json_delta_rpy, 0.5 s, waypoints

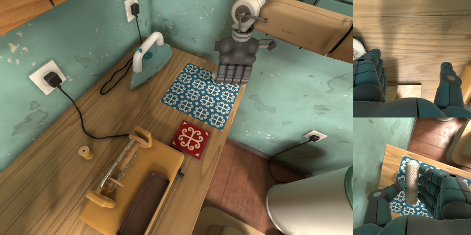R 437 -631 85, -11 -13 -98, -30 95 -9, 33, tips 0 -30 180, 43 28 183, 14 28 183, -14 28 183, -43 28 183. L 662 242 77, 1 0 -100, 0 -100 0, 156, tips 0 97 180, 43 -93 183, 14 -93 183, -14 -93 183, -43 -93 183. Camera 443 -73 558, 17 -48 -86, -89 -44 7

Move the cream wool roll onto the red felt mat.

{"right": {"position": {"x": 13.5, "y": 150.4, "z": 2.6}, "rotation": {"roll": 11.1, "pitch": 1.2, "yaw": -32.8}, "grip": 0.11, "thumb": {"thumb_x": 0.0, "thumb_y": 6.4, "thumb_z": -1.4}, "index": {"index_x": 0.0, "index_y": -3.2, "index_z": -0.7}, "middle": {"middle_x": 0.0, "middle_y": -3.2, "middle_z": -0.7}, "ring": {"ring_x": 0.0, "ring_y": -2.6, "ring_z": -0.7}, "little": {"little_x": 0.0, "little_y": -2.6, "little_z": -0.7}}, "left": {"position": {"x": 0.4, "y": -0.1, "z": -0.1}}}
